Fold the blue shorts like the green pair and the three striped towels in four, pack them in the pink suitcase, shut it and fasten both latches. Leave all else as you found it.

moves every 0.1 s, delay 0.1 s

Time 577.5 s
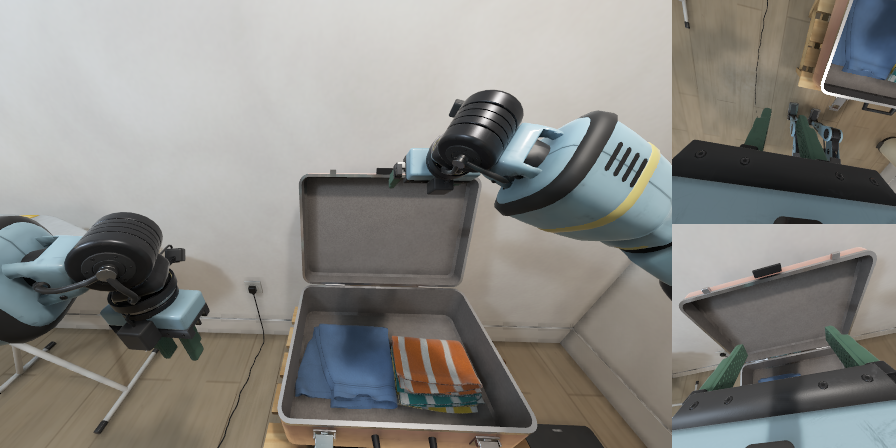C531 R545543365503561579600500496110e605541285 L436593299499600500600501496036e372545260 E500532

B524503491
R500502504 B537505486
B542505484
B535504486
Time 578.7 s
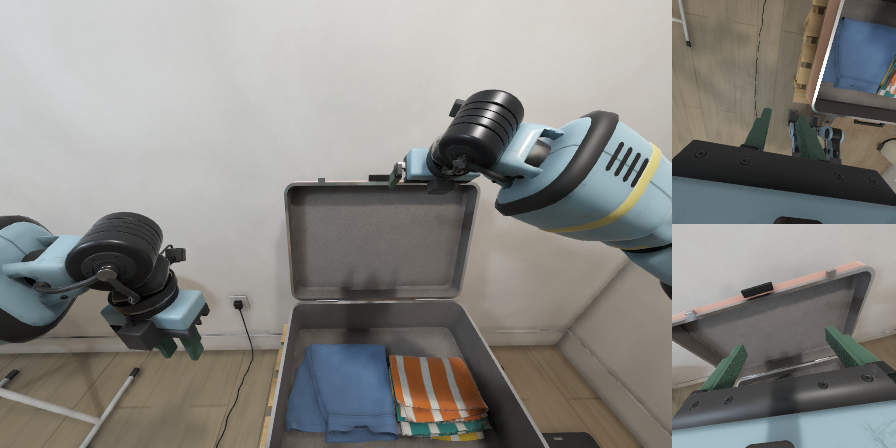C531 R545543365503561579600499496110e605540284 L437593299499600500600501496036e372545260 E500532

E497498
E484489
E468479
E462475
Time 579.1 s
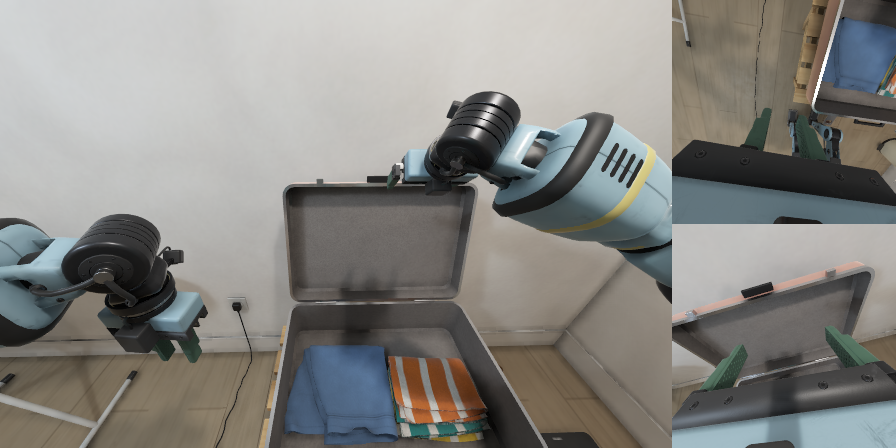C530 R540544366501561579600499500110e603541288 L434593297499600500600501499036e371545256 E498530

hold
hold
hold
hold
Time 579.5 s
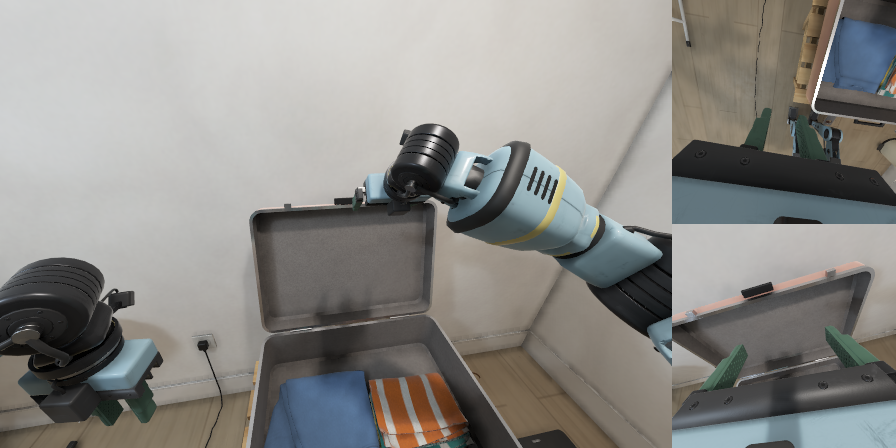C526 R524545369492561578599500511110e595543298 L426595288499600500599501511036e368547240 E492526

hold
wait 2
R494502511503499500500
R489503522505498501500
R486505528506498501500
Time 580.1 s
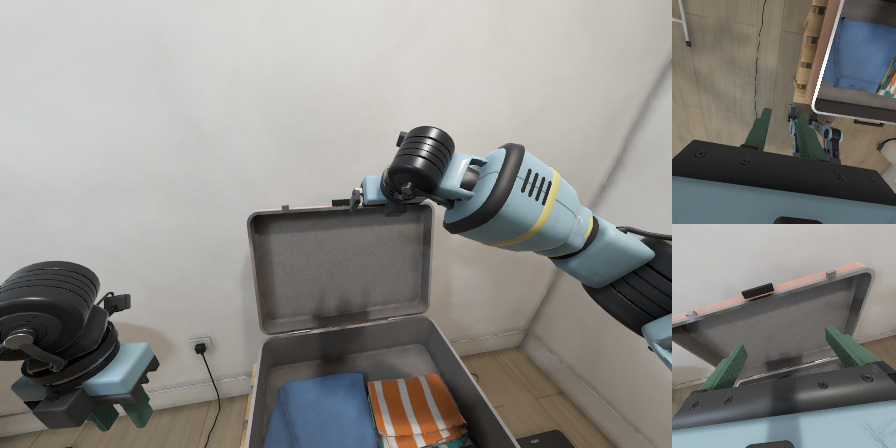C525 R522546372491559580599499512110e592544299 L426595288499600500599501511036e368547240 E491526

R487503528507499501500
R487504526507498501500
R487504526507498501500
R487503526507498501500
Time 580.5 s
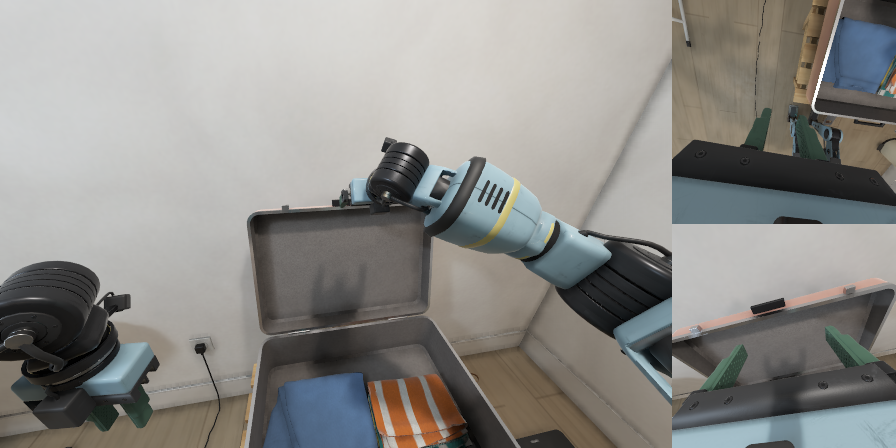C525 R516548384488551585599500515110e586547301 L426595288499600500599501511036e368547240 E491526

R486503526507498501500
R487504527506498501500
R488504524506498501500
R493502515504499501500
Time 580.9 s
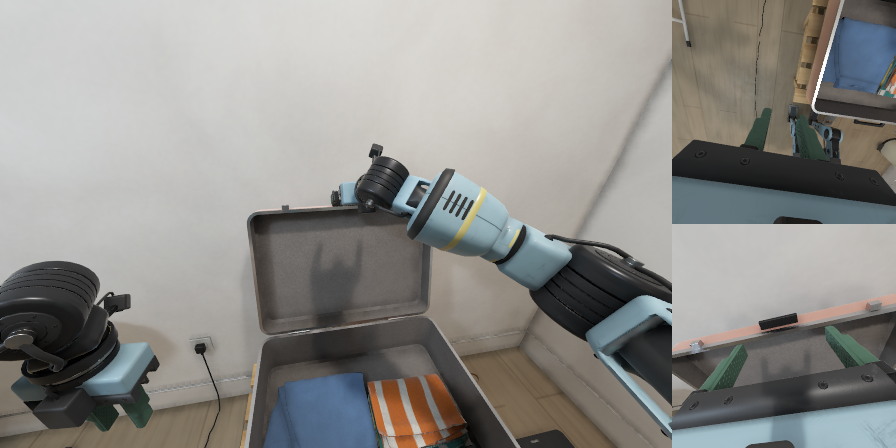C525 R511549395485543589599500517110e579549303 L426595288499600500599501511036e368547240 E491526

hold
R500499500
hold
R500500501
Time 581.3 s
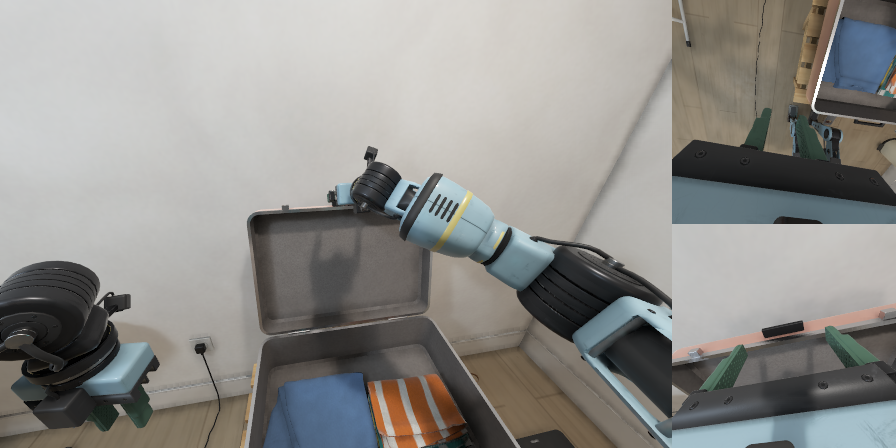C525 R509550397484541590598500518110e578549303 L426595288499600500599501511036e368547240 E491526

R498504509502500500500
R496508516503500501500
R495511520503500501500
R495509521503500500500
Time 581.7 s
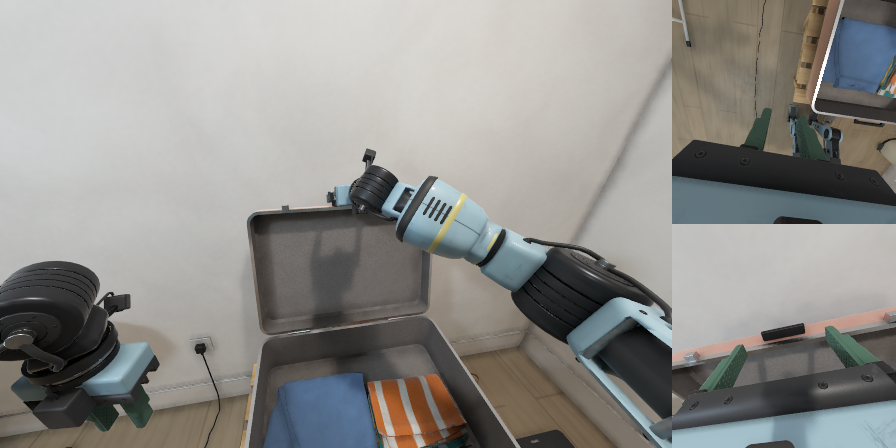C525 R508552402484538591598500518110e574551303 L426595288499600500599501511036e368547240 E491526

R495509520503500500500
R496509519503500501500
R497508514
R498505509
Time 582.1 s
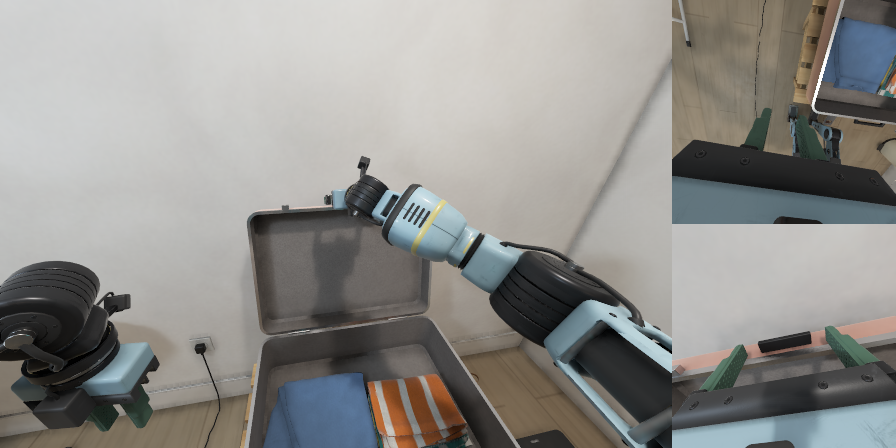C525 R507555410484535592598500517110e568552304 L426595288499600500599501511036e368547240 E491526

R499504507
R499504506
R499503504
hold
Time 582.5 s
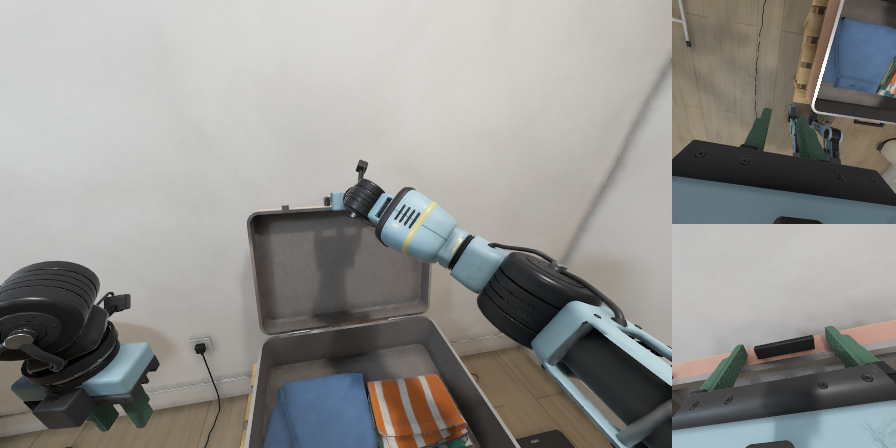C525 R506558413483534592598500518110e564552304 L426595288499600500599501511036e368547240 E491526

hold
hold
hold
R500500500500500500460
R500500500500500500460
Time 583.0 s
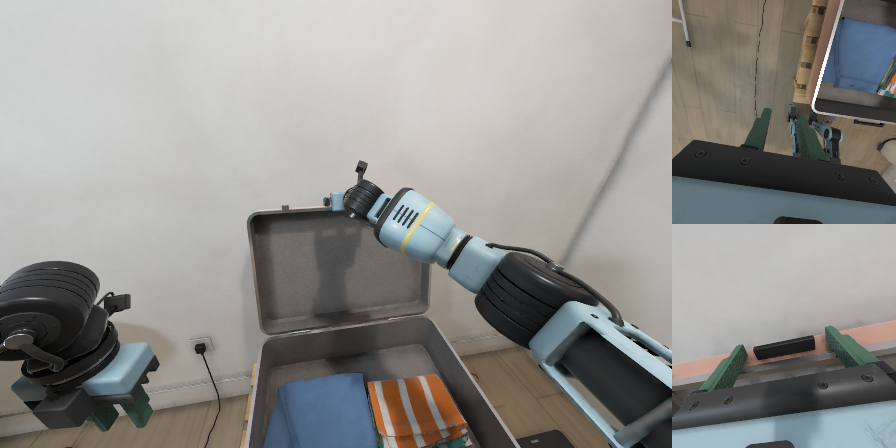C525 R506558413484534592598500517108e564552304 L426595288499600500599501511036e368547240 E491526

R500500500500500500460
R500500500500500500460
R501500500500500500490
R501500500500500500490
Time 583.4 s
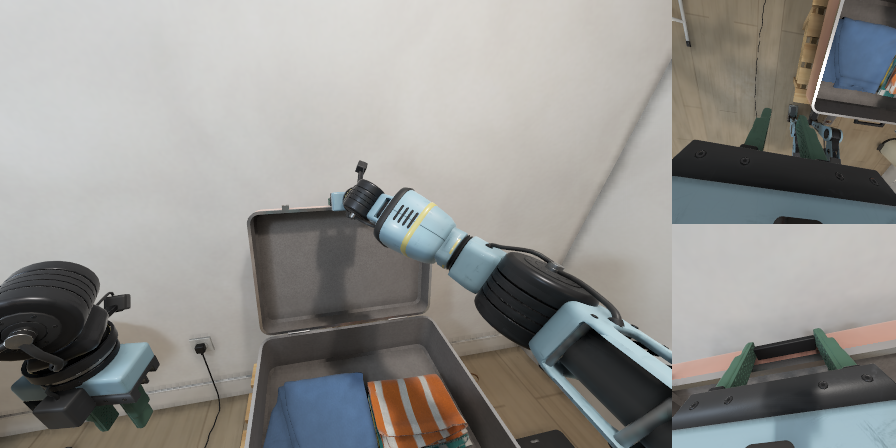C525 R506558413483534592598500518080e564552304 L426595288499600500599501511036e368547240 E491526

R501500500500500500490
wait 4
R501498497499500499500
R502497493498500499500
R502496489497500499500
R503495487496500499500
R503495485495499499500e514494499
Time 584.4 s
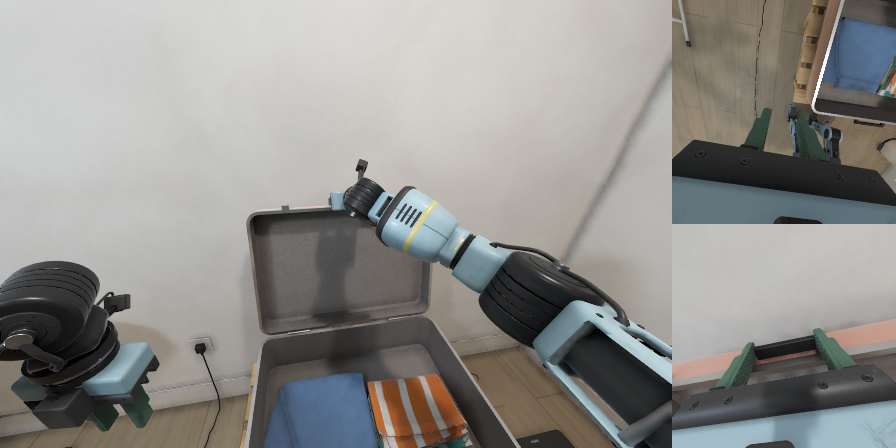C526 R506557410484537592599500517080e567551304 L426595288499600500599501511036e368547240 E491526

R504495483495499499500e515492500
R504494480494499499500
R505494478494499498500
R505494476493499498500
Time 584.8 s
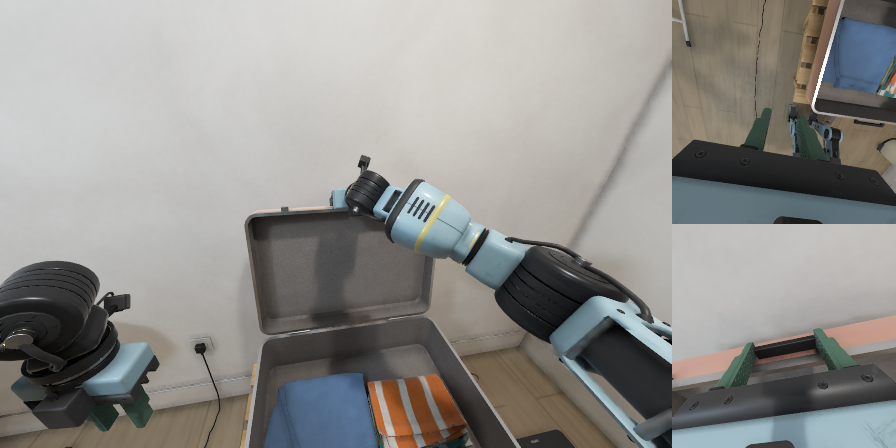C526 R507555403484544588599500517080e573549303 L426595288499600500599501511036e368547240 E491526

R505494474492499498500
R506495473492499498500
R506495473492499498500
R506496473492499498500
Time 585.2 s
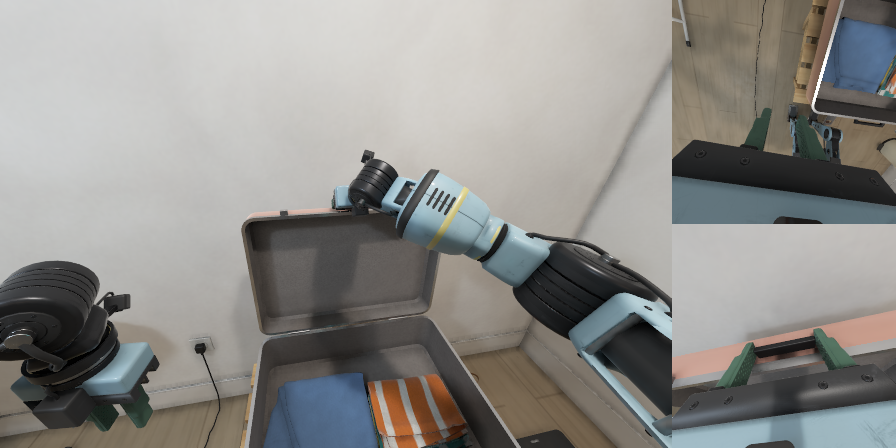C526 R509554394485552584599500517080e577548303 L426595288499600500599501511036e368547239 E491526

R506497474492500498500
R506497474492499498500
R506498473492499498500
R506499473492499498500
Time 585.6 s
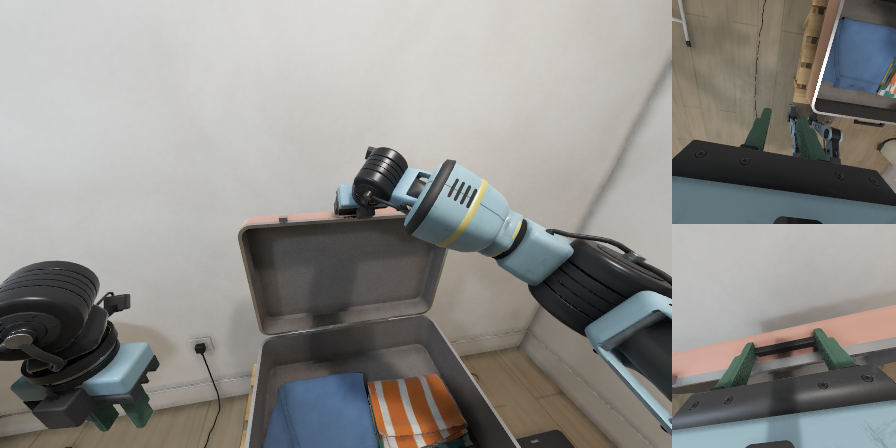C526 R511554382486563577598500517080e582546302 L426595288499600500599501511036e368547239 E491526

R506500473492500498500
R506500475492500498500
R506501477492499498500
R505501482494500499500
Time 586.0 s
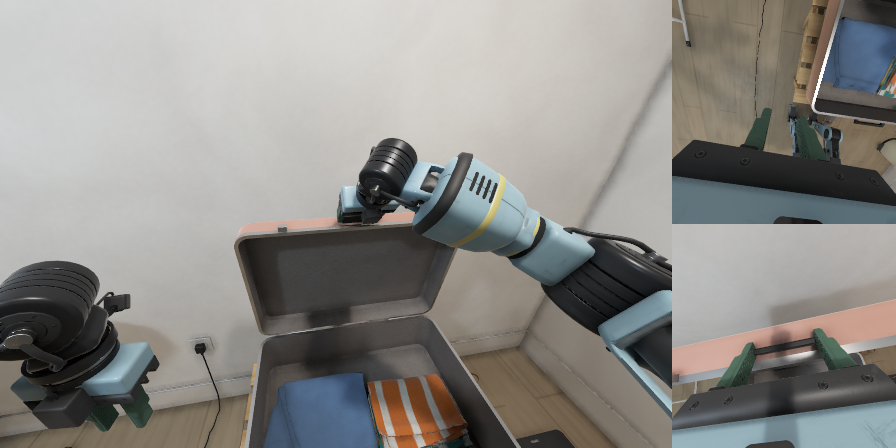C526 R513554372487570570598500517080e585545301 L426595288499600500599501511036e368547240 E491526

R505500485495500499500
R504500491
hold
hold
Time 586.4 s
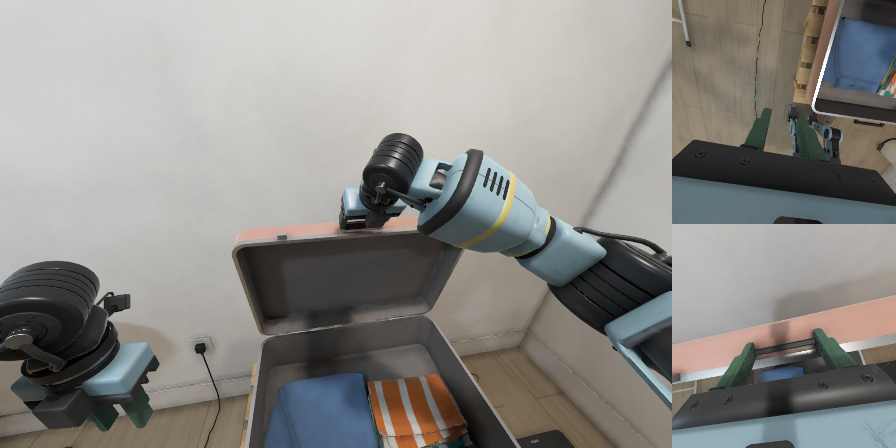C526 R514555366488575566598500517080e586545301 L426595288499600500599501511036e368547240 E491526

R502498500
R502498499
R502499494498500499500
R502501488496500499500
R503502483494500499500
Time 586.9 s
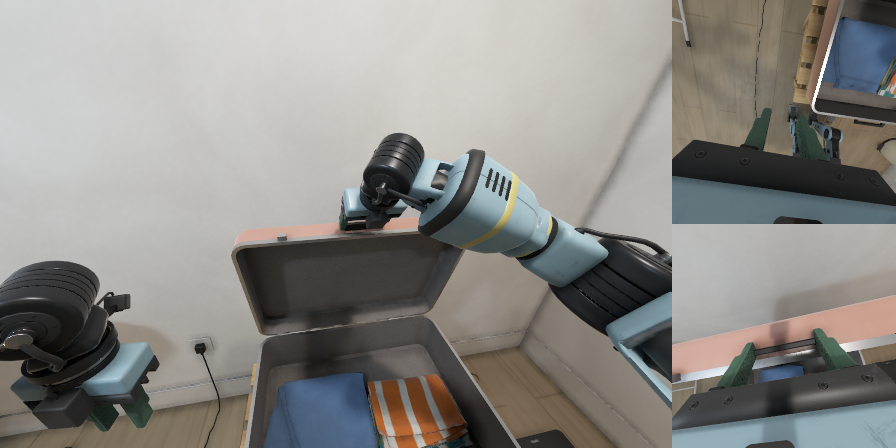C526 R514556364489576564598500517080e587545301 L426595288499600500599501511036e368547239 E491526

R504503479493500499500
R504505477493500499500
R504506475493500499500
R505508473493500498500
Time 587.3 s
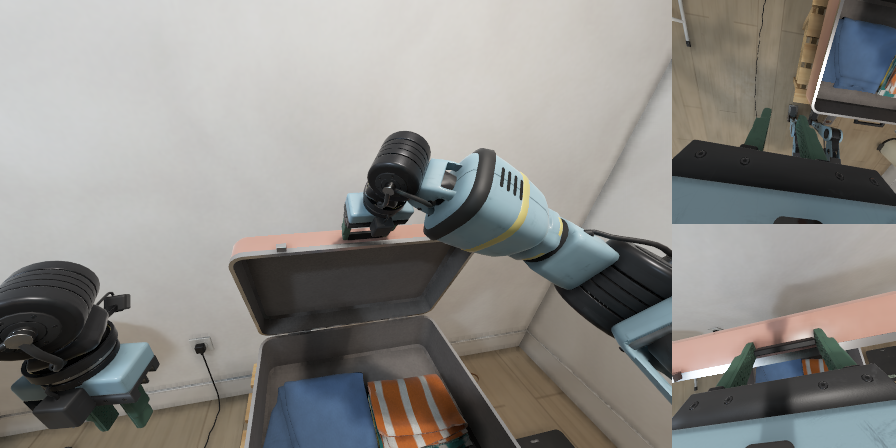C525 R516558355490581557598500517080e589545300 L426595288499600500599501511036e368547240 E491526

R505510471492500498500
R505511471492500498500e507500498
R505512471492500498500e509496497
R505514471491500498500e511493496
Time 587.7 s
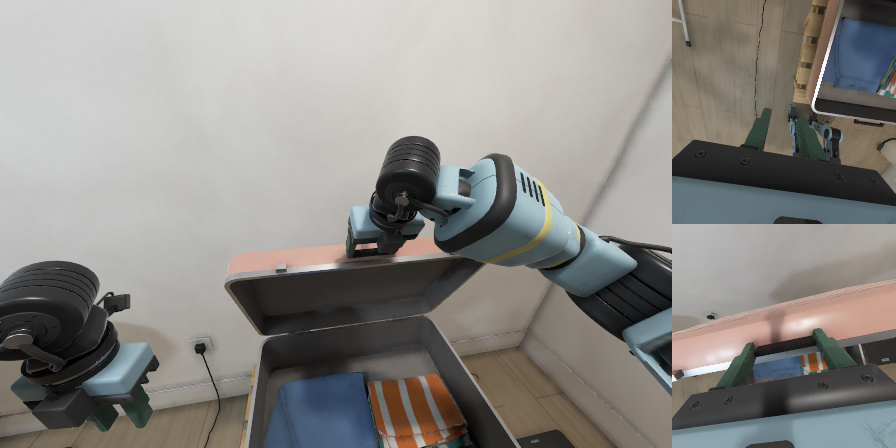C525 R518562342491587549598500517080e592545299 L426595288499600500599501511036e368547240 E491526

R505515469491500498500e512489495
R505516468491500498500e512491495
R505516469492500499500e509497496
R505517469492500499500e507502497
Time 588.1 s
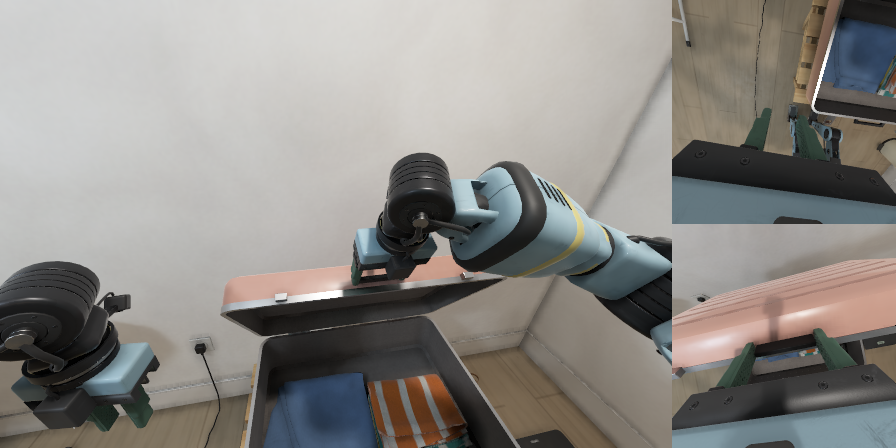C525 R520568331493591540598500517080e596543298 L426595288499600500599501511036e368547240 E491526

R504518469492499499500e509497496
R504518470493500499500e509497496
R504518471493499499500
R504519471493500499500
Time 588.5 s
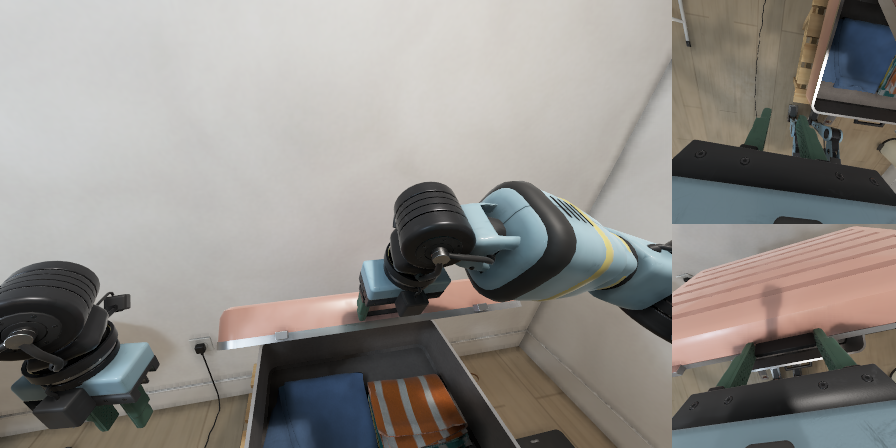C526 R522578317495595531598500517080e601544296 L426595288499600500599501511036e368547239 E491526

R504520471493500499500
R503520472495499499500
R503521473495499499500
R503522474495500499500
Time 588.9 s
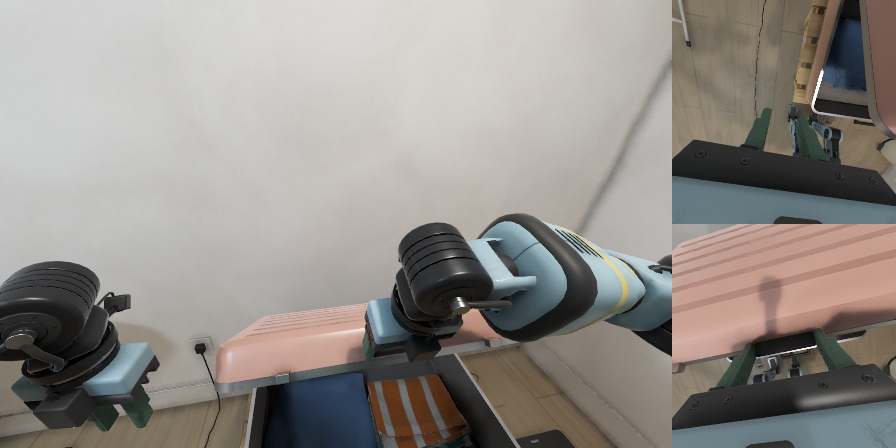C526 R524586308496597526599500517080e602547295 L426595288499600500599501511036e368547239 E491526

R503523475495499499500
R503523476495499499500
R503522478495499499500
R502521480495499499500
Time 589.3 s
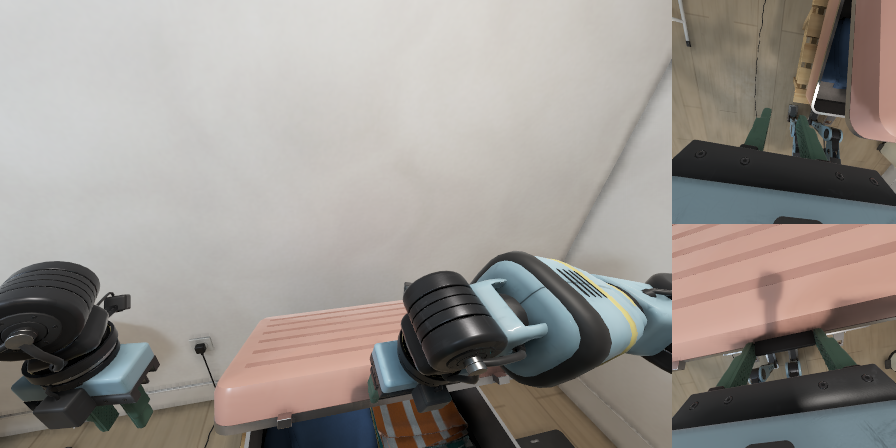C526 R526598297497598521599500517080e604555294 L426595288499600500599501511036e368547239 E491526

R502519482496499500500e501507498
R501518484
R501516486
R501515487
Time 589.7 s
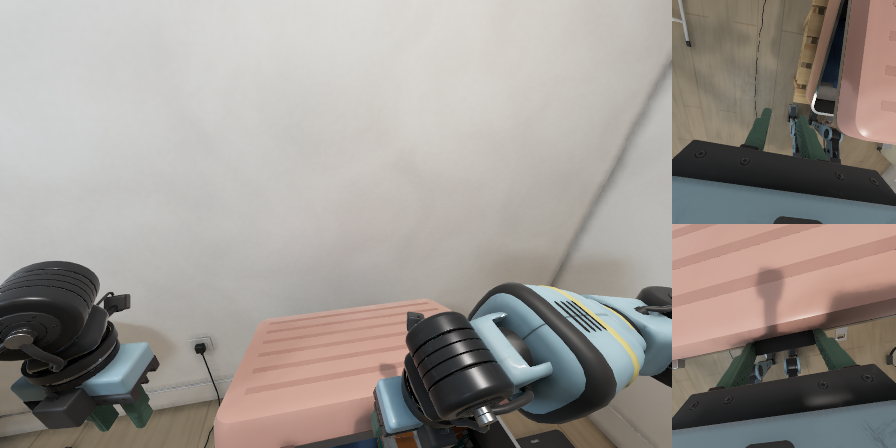C526 R527606292497598519599500517080e605558293 L426595288499600500599501511036e368547239 E491526

R500512489
R500507492
R499501495
hold
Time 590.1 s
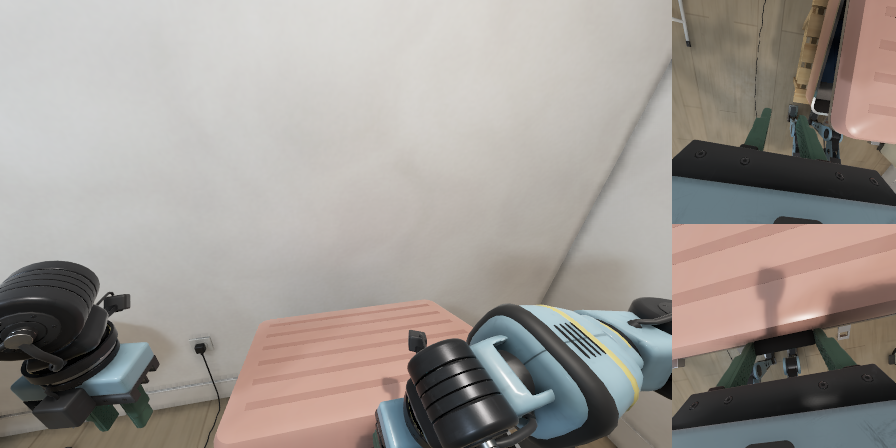C526 R527611290497598519599500517080e605562292 L426595288499600500599501511036e368547239 E491526

hold
R500503496
R500509494
R500513492
